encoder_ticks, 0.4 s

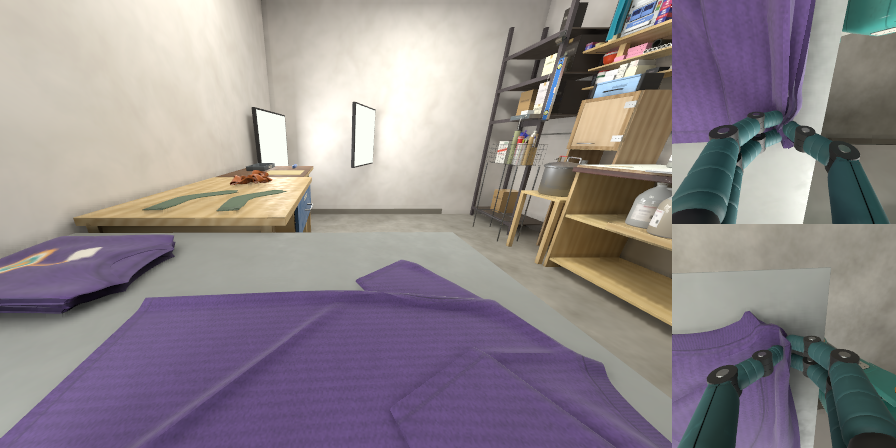R joints 42 90 -65 140 70 -69 -116, 231 -313 26, -6 0 -100, -100 -1 6, 0, tips 0 -8 142, 12 9 145, -12 9 145. L joints 58 89 -83 142 -113 66 -109, 229 300 26, -5 0 -100, -100 0 5, 0, tips 0 7 143, 12 -9 145, -12 -9 145. Torso joints 485. Base. Head 0 20. Camera 201 0 283, 94 0 -34, 0 -100 0
2530,3068,1310,3639,2841,1259,728,0,0,-8,142,12,9,145,-12,9,145,2706,3062,1107,3661,763,2795,809,0,0,7,143,12,-9,145,-12,-9,145,485,0,0,2048,2047,2275

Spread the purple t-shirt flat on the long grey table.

2528,3070,1310,3643,2839,1259,730,0,0,12,131,12,-8,136,-12,-7,136,2705,3064,1106,3663,765,2796,809,0,0,-12,131,12,9,137,-12,9,137,485,0,0,2048,2048,2275
